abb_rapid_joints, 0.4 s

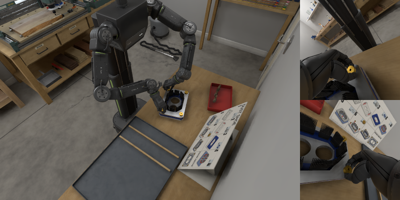R joints 23 42 -63 112 2 -78 82, 437 -167 899, 0 0 -100, 96 -27 0, 15, tips 10 25 104, 20 53 105, 5 53 105, -8 35 48, -18 35 43. L joints 69 16 -110 77 115 -66 -107, 373 16 897, 0 0 -100, 92 39 0, 16, tips 14 -25 104, 19 -53 105, 5 -54 105, -8 -35 48, -18 -35 43. Torso joints 883. Base. Camera 831 -752 1873, -40 48 -78, 80 59 -5
T_ROB_R: MoveAbsJ [23.3,41.6,-63.1,112.2,2.2,-78.5,81.8], vmax, fine, tool0;
T_ROB_R: g_MoveTo 15.0;
T_ROB_R: Set_thumb [9.6,25.5,103.7];
T_ROB_R: Set_index [20.5,53.4,105.4];
T_ROB_R: Set_middle [4.7,52.7,104.7];
T_ROB_R: Set_ring [-8.0,34.6,48.1];
T_ROB_R: Set_little [-18.1,34.6,43.1];
T_ROB_L: MoveAbsJ [68.7,15.7,-110.2,76.7,114.7,-65.9,-107.1], vmax, fine, tool0;
T_ROB_L: g_MoveTo 15.7;
T_ROB_L: Set_thumb [14.0,-24.9,104.0];
T_ROB_L: Set_index [19.3,-52.7,104.7];
T_ROB_L: Set_middle [4.7,-53.6,104.9];
T_ROB_L: Set_ring [-8.4,-35.1,47.6];
T_ROB_L: Set_little [-18.3,-34.6,43.3];
Set_torso [882.9];
Set_base [0.0,0.0,0.0];

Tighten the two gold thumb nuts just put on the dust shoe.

T_ROB_R: MoveAbsJ [23.3,41.6,-63.0,112.3,2.3,-78.6,81.7], vmax, fine, tool0;
T_ROB_R: g_MoveTo 0.3;
T_ROB_R: Set_thumb [15.4,38.3,100.0];
T_ROB_R: Set_index [18.4,46.5,103.4];
T_ROB_R: Set_middle [4.7,47.6,102.6];
T_ROB_R: Set_ring [-9.0,35.6,47.1];
T_ROB_R: Set_little [-17.9,34.4,43.0];
T_ROB_L: MoveAbsJ [68.7,15.3,-110.4,76.5,114.5,-66.3,-107.6], vmax, fine, tool0;
T_ROB_L: g_MoveTo 1.2;
T_ROB_L: Set_thumb [11.8,-36.9,101.0];
T_ROB_L: Set_index [19.3,-47.7,103.7];
T_ROB_L: Set_middle [4.7,-47.6,102.9];
T_ROB_L: Set_ring [-8.4,-35.3,47.0];
T_ROB_L: Set_little [-17.8,-33.9,43.7];
Set_base [-0.1,0.0,0.0];
